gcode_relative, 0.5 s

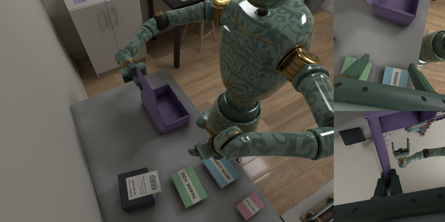R 624 -59 160, -1 100 0, -100 -1 -1, 8. L 540 286 132, 2 -45 -89, -100 -3 0, 90. Base. Camera 780 513 799, -24 -52 -82, -89 46 -3

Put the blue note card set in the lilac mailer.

T1 G91 G1 X0.0 Y0.0 Z0.0 A0.0 B0.0 C0.0 S0.0
T2 G91 G1 X-37.9 Y62.9 Z-34.5 A22.4 B0.7 C0.9 S110.0
